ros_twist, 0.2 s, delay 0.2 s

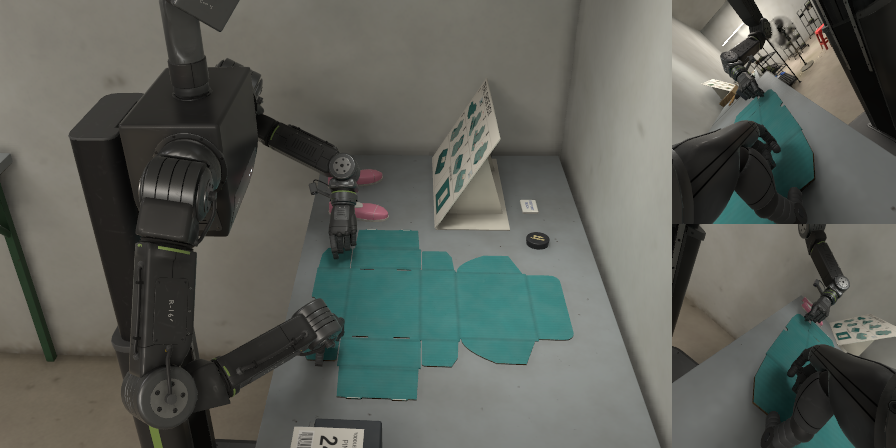R 258 -79 9, 0 12 -99, 0 99 12, 32, tips 14 8 92, 13 68 91, 5 37 62, -8 34 55, -18 33 50. L 259 253 9, 0 -12 -99, 0 99 -12, 31, tips 14 -8 92, 13 -68 91, 5 -37 62, -8 -34 55, -17 -33 50. Base. Camera 435 -1170 990, -10 84 -53, 99 10 -5

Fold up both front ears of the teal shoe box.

right_twist: {linear: {x: -0.002, y: 0.049, z: 0.091}, angular: {x: 0.00, y: 0.00, z: 0.00}}
right_gripper: {position: 0.016}
right_thumb: {thumb_x: -0.005, thumb_y: 0.000, thumb_z: 0.000}
right_index: {index_x: 0.000, index_y: 0.000, index_z: 0.000}
right_middle: {middle_x: 0.000, middle_y: 0.000, middle_z: 0.000}
right_ring: {ring_x: 0.000, ring_y: 0.000, ring_z: 0.000}
right_little: {little_x: 0.000, little_y: 0.000, little_z: 0.000}
left_twist: {linear: {x: 0.002, y: -0.052, z: 0.099}, angular: {x: 0.00, y: 0.00, z: 0.00}}
left_gripper: {position: 0.016}
left_thumb: {thumb_x: -0.002, thumb_y: -0.005, thumb_z: 0.000}
left_index: {index_x: 0.000, index_y: 0.000, index_z: 0.000}
left_middle: {middle_x: 0.000, middle_y: 0.000, middle_z: 0.000}
left_ring: {ring_x: 0.000, ring_y: 0.000, ring_z: 0.000}
left_little: {little_x: 0.000, little_y: 0.000, little_z: 0.000}
cmd_vel: {linear: {x: 0.000, y: 0.000}, angular: {z: 0.00}}
